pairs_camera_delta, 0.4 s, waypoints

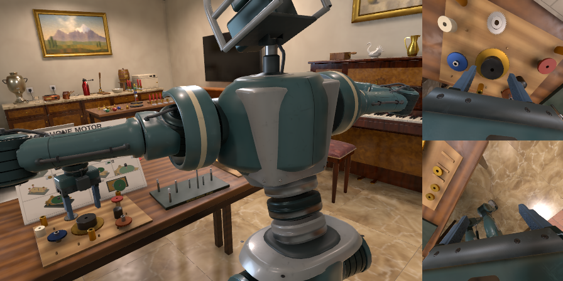R 376 -26 1061, 7 96 27, 100 -5 -7, 110. L -383 208 815, 6 96 28, 68 -24 70, 70. Base. Camera 1272, -6 -96 -28

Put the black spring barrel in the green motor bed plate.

R: position x=+0 y=+0 z=+0 | L: position x=+2 y=+35 z=+9 rotation rx=+0.1 ry=+0.0 rz=+0.0 | base forward=+0 left=+0 turn_left=+0.0
